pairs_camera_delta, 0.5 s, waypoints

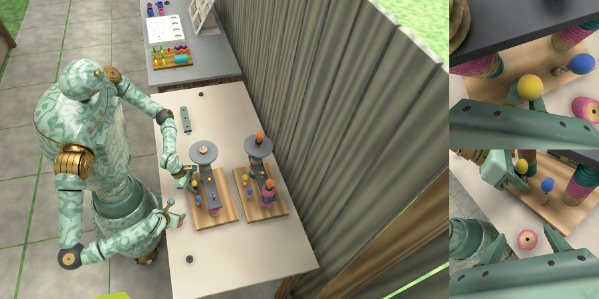R -220 279 1322, 21 0 98, 94 26 -20, 78. L -144 192 1451, 47 66 58, -33 74 -58, 18. Base. Camera 1309, 0 -62 -79

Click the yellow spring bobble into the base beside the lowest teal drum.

R: position x=+0 y=+0 z=+0 | L: position x=+0 y=+6 z=+8 grip=-10 | base forward=+0 left=+0 turn_left=+0.0
